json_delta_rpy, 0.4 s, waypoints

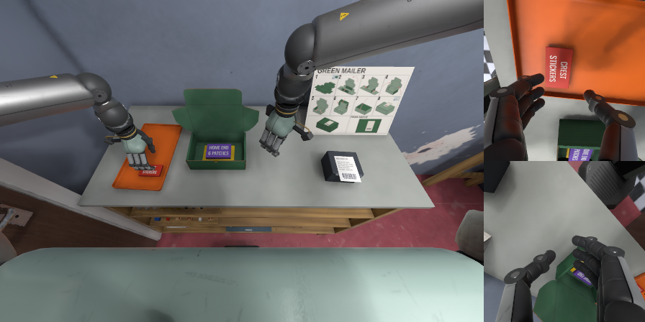R 482 -115 1020, 0 0 -100, -71 71 -1, 26, tips 0 -23 145, 23 21 146, 0 21 146, -23 21 147. L 505 373 902, 0 0 -100, 100 -1 0, 63, tips 0 41 145, 23 -40 147, 0 -40 147, -23 -40 147. Base. Head 0 57. Camera 125 1 1470, 54 0 -84, 0 -100 0

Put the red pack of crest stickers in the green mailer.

{"right": {"position": {"x": 0.2, "y": -0.1, "z": -0.1}, "thumb": {"thumb_x": 0.0, "thumb_y": -0.3, "thumb_z": 0.2}, "index": {"index_x": 0.0, "index_y": -0.5, "index_z": 0.1}, "middle": {"middle_x": 0.0, "middle_y": -0.6, "middle_z": 0.0}, "ring": {"ring_x": 0.0, "ring_y": -0.2, "ring_z": 0.1}}, "left": {"position": {"x": -16.8, "y": 16.3, "z": -10.5}, "rotation": {"roll": 0.5, "pitch": 0.0, "yaw": -0.5}, "grip": 0.51, "thumb": {"thumb_x": 0.0, "thumb_y": 1.1, "thumb_z": 0.0}, "index": {"index_x": 0.0, "index_y": -0.7, "index_z": 0.0}, "middle": {"middle_x": 0.0, "middle_y": -0.7, "middle_z": 0.0}, "ring": {"ring_x": 0.0, "ring_y": -0.7, "ring_z": 0.0}}, "base": {"forward": 0.0, "left": 0.1, "turn_left": 0.0}}
